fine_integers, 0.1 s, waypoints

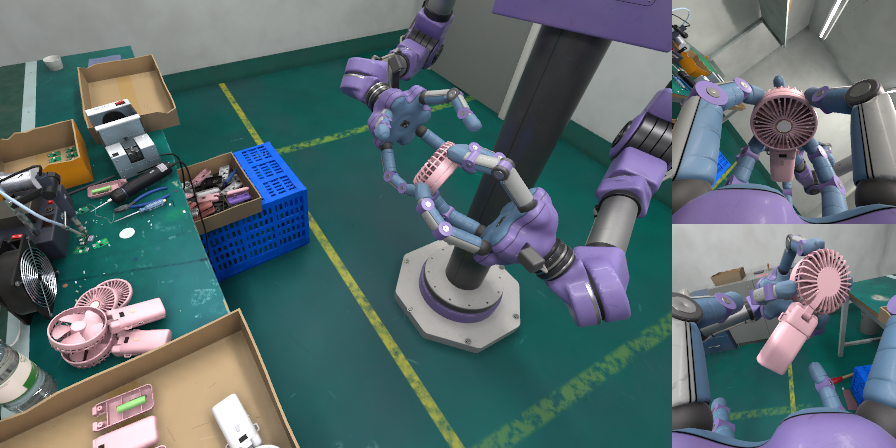R 509 -83 249, 46 88 -9, 46 -32 -83, 122, tips 0 -76 179, 146 0 157, 0 66 179, -146 0 158. L 592 -48 293, -1 -94 35, 23 34 91, 71, tips 0 46 178, 46 1 178, 1 -44 177, -44 -1 177. Camera 1046 67 649, -56 -38 -73, -58 82 2
50860,-8276,24926,-17222,-936,-8079,12242,0,-7649,17933,14588,-1,15744,4,6553,17913,-14605,-2,15752,59222,-4835,29319,12042,1330,-2055,7108,0,4636,17805,4627,104,17845,146,-4432,17689,-4441,-53,17674

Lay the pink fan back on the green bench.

50903,-8329,24997,-17170,-1045,-8135,11125,0,-7094,17933,14486,-1,15806,4,5711,17912,-14641,-2,15715,59195,-4856,29318,12028,1399,-2062,5618,0,1031,16102,-484,90,14941,122,764,14390,648,-135,14575
